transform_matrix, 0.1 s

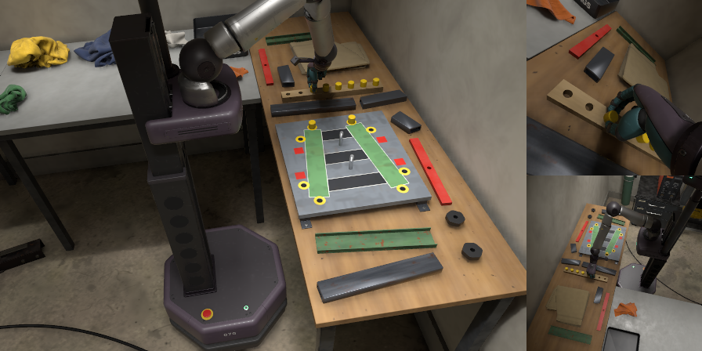R 461 350 885, 0 0 -100, 4 100 0, 18, tips 15 30 124, 24 63 125, 6 64 125, -10 40 64, -21 40 58. Base. Camera 104 -1042 1804, 7 71 -70, 99 -15 -6
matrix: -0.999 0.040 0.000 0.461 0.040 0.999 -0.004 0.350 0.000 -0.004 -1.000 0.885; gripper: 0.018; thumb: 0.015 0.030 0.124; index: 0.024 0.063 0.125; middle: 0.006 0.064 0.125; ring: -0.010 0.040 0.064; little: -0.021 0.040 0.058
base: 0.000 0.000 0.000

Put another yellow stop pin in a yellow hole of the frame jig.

matrix: -0.999 0.040 0.000 0.460 0.040 0.999 -0.003 0.350 0.000 -0.003 -1.000 0.889; gripper: 0.003; thumb: 0.016 0.041 0.121; index: 0.023 0.058 0.124; middle: 0.006 0.058 0.123; ring: -0.010 0.040 0.061; little: -0.021 0.040 0.056
